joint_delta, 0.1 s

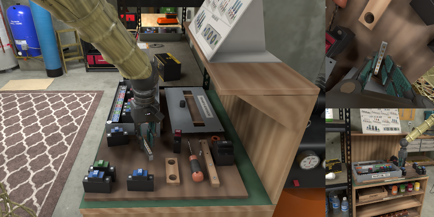R joints 135 30 23 110 -56 -47 -44, 702 -250 65, 0 0 -100, -100 7 1, 23. Torso joints 644. Camera 470 -846 558, 38 77 -50, 90 -44 1

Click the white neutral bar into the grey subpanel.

R492496497500496511504500
